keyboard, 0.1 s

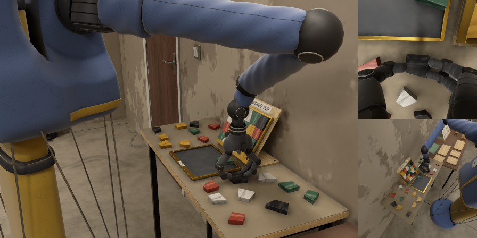R 192 653 1195, 0 100 0, 95 0 31, 45, tips 0 -35 158, 15 33 160, -15 33 160. Base. Camera 669, -1 33 94, 100 4 0

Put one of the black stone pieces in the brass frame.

> f1 x15
